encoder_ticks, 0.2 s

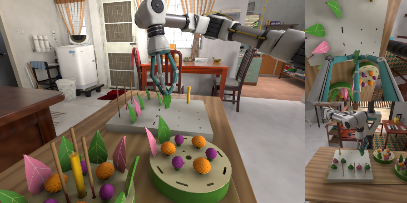R joints 124 37 -104 82 -61 95 74, 572 -111 931, -20 11 -97, -84 49 23, 4, tips 0 -10 199, 5 6 197, -5 6 197. Torso joints 187. Camera 490 442 1105, 22 -91 -35, -97 -23 0
3460,2467,863,2984,1360,3134,2892,4,0,-10,199,5,6,197,-5,6,197,187

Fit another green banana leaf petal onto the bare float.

3494,2472,858,3125,1398,2991,3312,34,0,24,182,-16,-19,182,18,-19,181,187
